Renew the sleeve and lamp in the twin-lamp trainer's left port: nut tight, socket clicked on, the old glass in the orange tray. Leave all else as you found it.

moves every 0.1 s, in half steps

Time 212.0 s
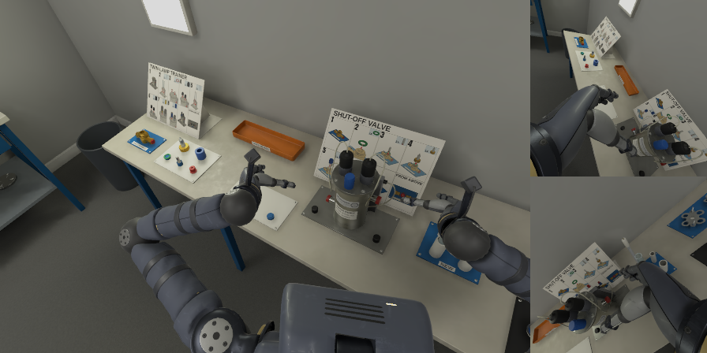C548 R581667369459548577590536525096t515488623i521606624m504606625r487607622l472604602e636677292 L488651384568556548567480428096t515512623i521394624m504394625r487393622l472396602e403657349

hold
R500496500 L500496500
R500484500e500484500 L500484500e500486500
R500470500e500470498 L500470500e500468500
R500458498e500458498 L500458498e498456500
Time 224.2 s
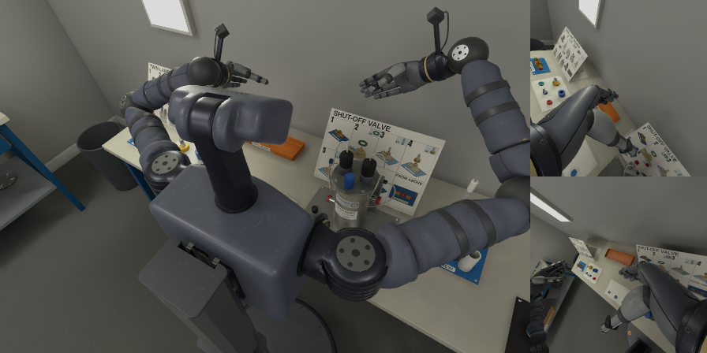C548 R551617424408538494513546588096t515488623i521606624m504606625r487607622l472604602e603623333 L478621458577556531549480415096t515512623i521394624m504394625r487393622l472396602e387627443

L502500498
L509502495497502495500
L520504491491504491500e500494500
L532506487486508486500e502492500
L544506479479510480500e511498506
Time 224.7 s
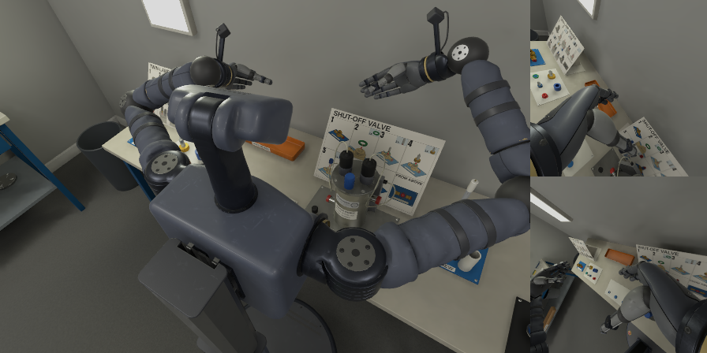C548 R551617424408539494513546588096t515488623i521606624m504606625r487607622l472604602e603623333 L482622456581552526545472415096t515512623i521394624m504394625r487393622l472396602e388627443

L555508470472510475500e511494508
L563508463464512470500e513494506
L570506456457512467500e515494508
L573506449447510465500e519490509
L574502441437508464500e519488509
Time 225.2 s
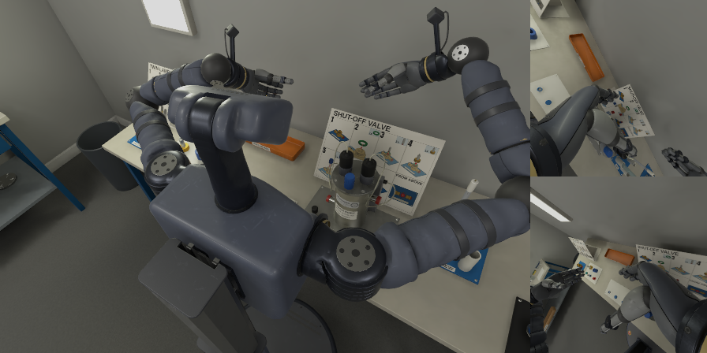C548 R551618424408539494513546588096t515488623i521606624m504606625r487607622l472604602e603624333 L501623444595532501523433430096t515512623i521394624m504394625r487393622l472396602e393625446

L573496435429506462500e523492510
L571488432419504463500e523488508
L570482432410500467500e523486510
L565476437403498471500e527486508
L561468445397494475500e529486509
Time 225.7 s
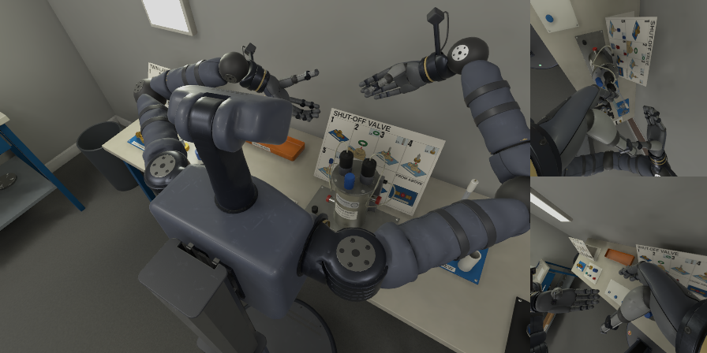C548 R551618424408538494513546588096t515488623i521606624m504606625r487607622l472604602e603623333 L520618426599493491493400499096t515512623i521394624m504394625r487393622l472396602e400621448

L556464452392492481500e531484507
L554460464389490484500e527482506
L552458480389488486500e530482505
L550458494388486490500e528482504
L547460508390486493500e528484504
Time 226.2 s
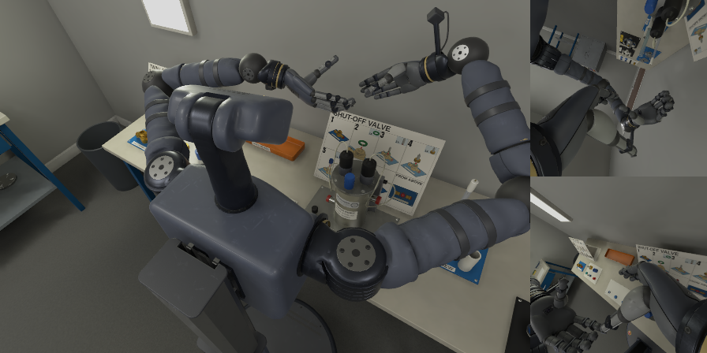C548 R551618424408539494513546588096t515488623i521606624m504606625r487607622l472604602e603623333 L535607420597483518476451583096t515512623i521394624m504394625r487393622l472396602e408616450

L543466521394486493500
L540476531400484494500
L536490538409484498500
L532500542419484497500e519472497
L526506543430484497500e517470495
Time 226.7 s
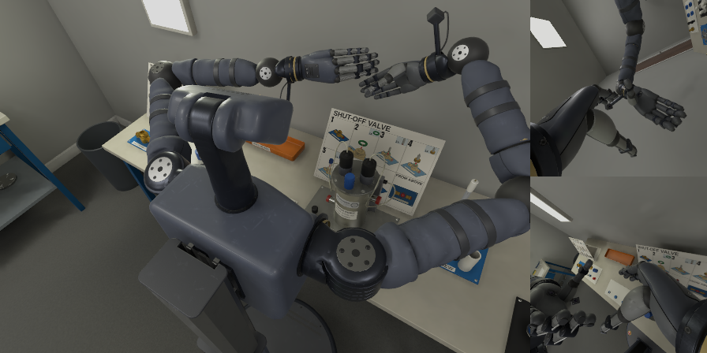C548 R551618424408539494513546588096t515488623i521606624m504606625r487607622l472604602e603623333 L546603429592506539461535585096t515512623i521394624m504394625r487393622l472396602e415609450

L518508541440486497500e513472494
L514508541448488496500e511476494
L510504540456488495500e509478493
L505504533464488494500e509482495
L502502525473490494500e507486497
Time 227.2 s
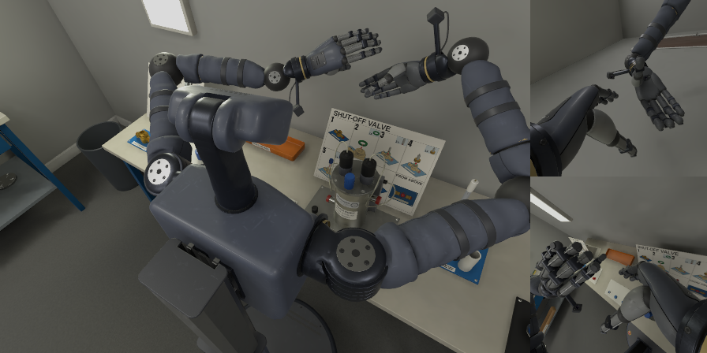C548 R551617424408538494513546588096t515488623i521606624m504606625r487607622l472604602e603623333 L549606440588522543456571554096t515512623i521394624m504394625r487393622l472396602e418603449

L501502518483494495500e505490497
L500502510492498499500
L501500504
hold
L500500498500500500500
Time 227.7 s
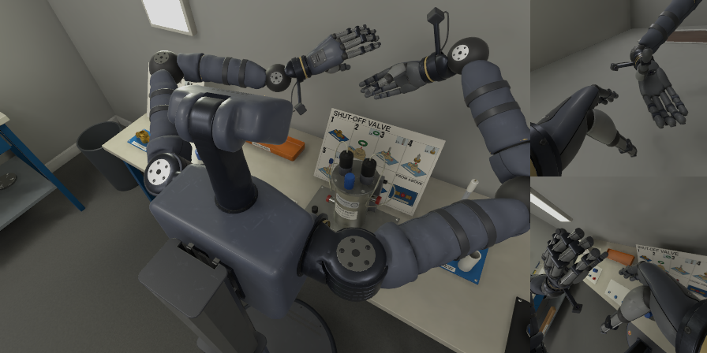C548 R551618424408539494513546588096t515488623i521606624m504606625r487607622l472604602e603623333 L550606443587524543456577547096t515512623i521394624m504394625r487393622l472396602e419602448

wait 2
Rr500499500
Ri501500500m501500500r500480501l501492504
Ri502500500m502500500r501448487l503463506
Rr502437457l507439486
Ri502500500r502456447l507445457
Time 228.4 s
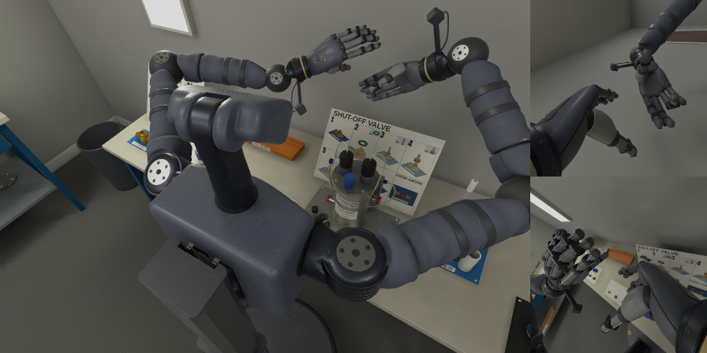C548 R551618424408539494513546588096t515488623i523605624m506606625r488556608l474567608e603623333 L550606443587524543456577547096t515512623i521394624m504394625r487393622l472396602e419602448

Rr502484459l505472452
Rr501498486l501496471
Rr500500498l500501491
Rr500500498l500500498
Rr500501496l500500498 Lr500502500
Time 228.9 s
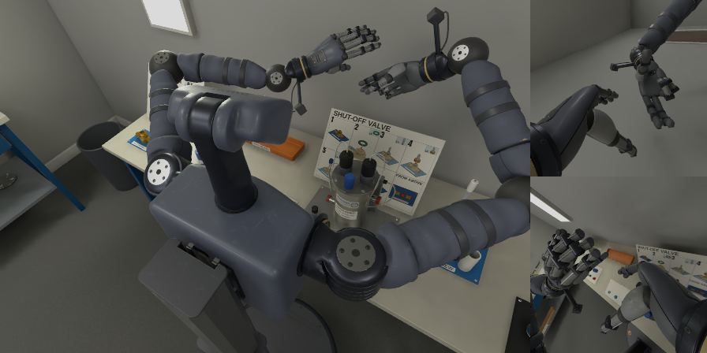C548 R551618424408539494513546588096t515488623i524605624m506606625r490540569l479539561e603623333 L550606443587524543456577547096t515512623i521394624m504394625r487393622l472396602e419602448

Li501500500m501500500r500520501l501508504
Li502500500m502500500r501552487l503537506
Lr502563457l507561486
Li502500500r502544447l507555457
Lr502516459l505528452
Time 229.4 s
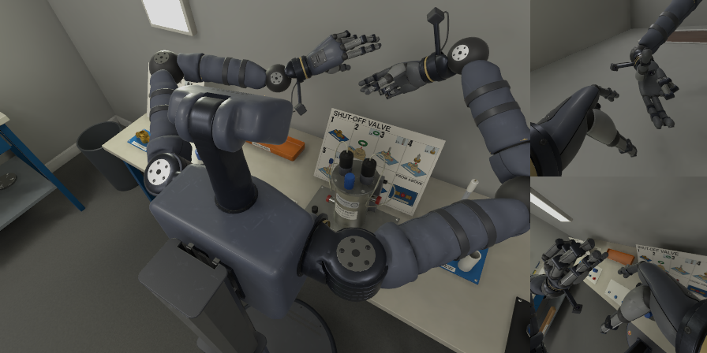C548 R551618424408539494513546588096t515488623i524605624m506606625r490540566l479539559e603623333 L550606443587524543456577547096t515512623i523395624m506394625r489460576l480461579e419602448

Lr501502486l501504471
Lr500500498l500499491
R504500501502498502500t500504501i500493501m500496500 L500498500498498500500t500496501i500507501m500504500r500499497l500500497
R520504503507494509500t500512501i500485501m500488500 L507492505486492496500t500488501i500515501m500512500
R540510506514490516500t500511501i500486501m500488500 L519488511473486492500t500489501i500514501m500512500l500500499
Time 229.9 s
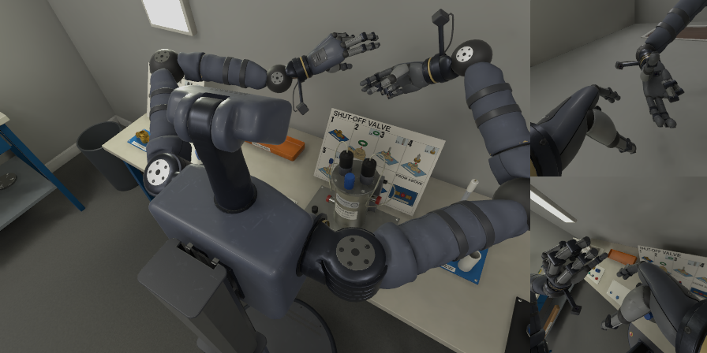C548 R554618425406535492509543590086t515495624i524594626m506599625r490540566l479539559e603625333 L550605444586525545456581539086t515505624i524406626m506401625r490460567l479461560e420601448

R564518508522488526500t500513500i500489500m500488500 L528490517461480490500t500487500i500511500m500512500r500500499
R584530507530488531500t500512500i500489500m500488500 L531498521453476491500t500488500i500504500m500512500e548474491
R593542503535494532500t500513500i500489500m500488500 L526514524450472498500t500494500i500504500m500505500
R594550497536498530500t500507500i500496500m500489500 L521528522451470504500t500495500i500504500m500505500
R584552491532502525500t500505500i500497500m500495500e486582500 L514546514451470513500t500494500i500502500
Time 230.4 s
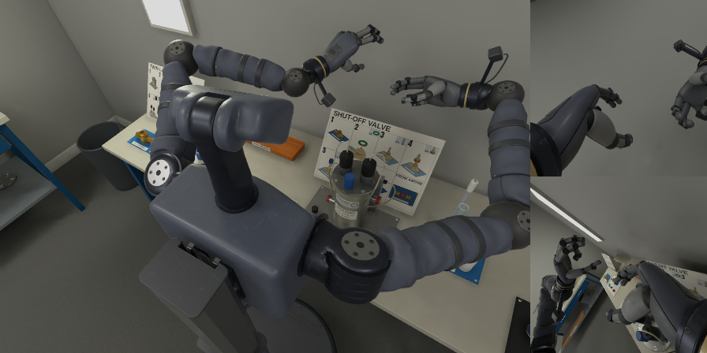C548 R575626426401512492495519598056t515511624i524581626m506583625r490540566l479539559e603642333 L557608449577541549455589495065t515493624i524414626m506413625r490460566l479461560e432595446

R569550487527506521500t499500500m501500500e484580501 L511560506450470518500t501479499i499509500m500509499r500500498l500500498
R555544486520506515500t500513499i499492499m500495499r500500499l500500499e484562499 L505572495452474525500t500493500i500504500m500504500r500500499l500500499
R540532490514506512500t500502500i500499500m500498500r500499500l501500500e488542502 L499578484455476531500t500504500i500500499m501500500r500500501l500500501
R519518495509504507500t501513499i500494499m500492499r500500499l500500499 L491582470456480538500r500500501l500500501
Rt500496500i500503500m500501500r500500501l500500501 L485584457457486540500i500497500e534476477
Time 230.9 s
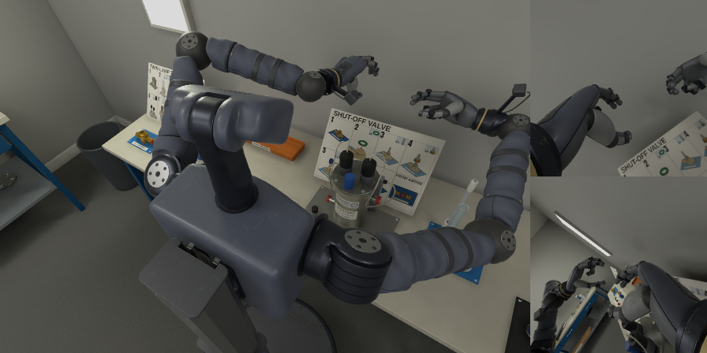C548 R589636423400499499499500600041t515520624i524576625m506576625r490540566l479539559e599657333 L556632445547581535441558444057t515489624i524417625m507416625r490460566l479461560e443589441

R498498500 L479580444459490542500m500499500
L472576437460494546500
L466568432464500547500t500501500
L466556432469502544500
L471542443474504534500
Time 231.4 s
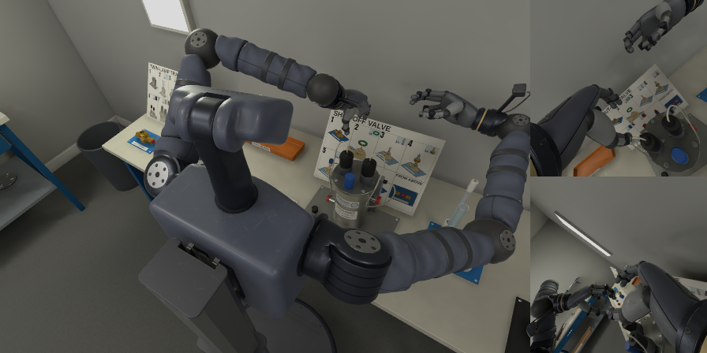C548 R588636423400499498498500600049t515515624i523579625m506579625r490540567l479539560e599657333 L547651427509599506429511431059t515490624i524416625m507416625r490460566l478461559e451586437

L477530456482504525500e515500494
L486516475490502515500
hold
hold
hold
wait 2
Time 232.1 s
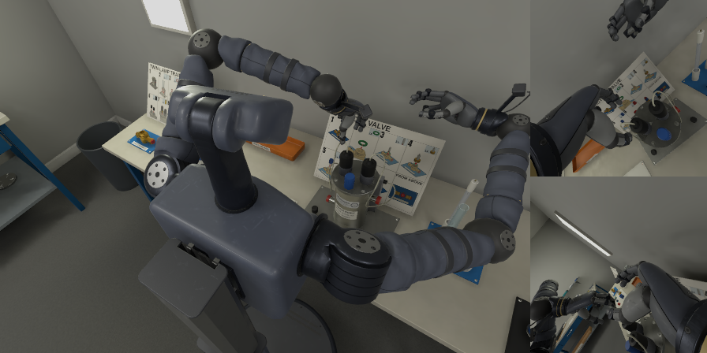C548 R588636423400499498498500600049t515515624i523579625m506579625r490540567l479539560e599657333 L544654422500600500427500431060t515491624i524416625m507416625r490460566l478461559e453587437

Le501528518
Le503556533
Le507568535
Le509570532
Le512572526
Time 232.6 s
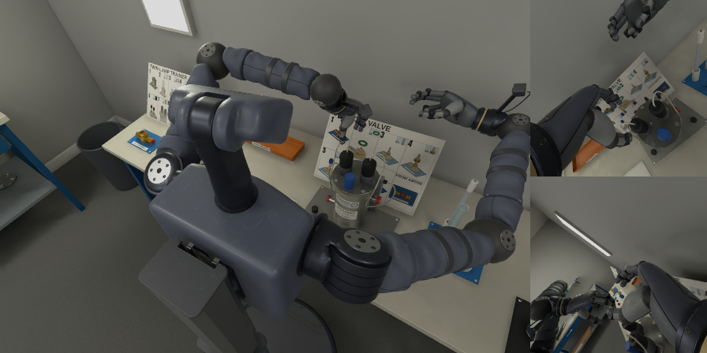C548 R588636423400499498498500600049t515515624i523579625m506579625r490540567l479539560e599657333 L544654422500600500427500431060t515491624i523416625m507416625r490460566l478461559e454600444

Le511572522
Le514572516
Le515562510
hold
hold
